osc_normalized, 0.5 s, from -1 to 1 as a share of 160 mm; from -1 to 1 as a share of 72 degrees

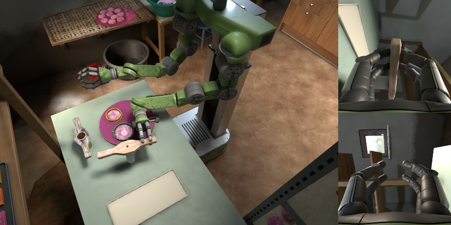R 721 -180 243, 97 -25 0, 0 0 -100, 36, tips 18 -26 147, 18 26 147, -18 26 147, -18 -26 147. L 575 277 165, 26 96 9, -8 -7 99, 12, tips 18 15 143, 18 -13 143, -18 -15 143, -18 13 143. Base. Camera 731 765 1071, -29 -52 -80, -87 49 0

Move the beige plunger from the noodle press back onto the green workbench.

[0.000, 0.000, 0.000, 0.000, 0.000, 0.000, 0.43, 0.000, 0.000, 0.000, 0.000, 0.000, 0.000, 0.000, 0.000, 0.000, 0.000, 0.000, 0.000, -0.138, 0.010, -0.101, -0.055, 0.025, 0.072, 1.00, 0.000, 0.000, 0.000, 0.000, 0.000, 0.000, 0.000, 0.000, 0.000, 0.000, 0.000, 0.000, 0.000, 0.000, 0.000]
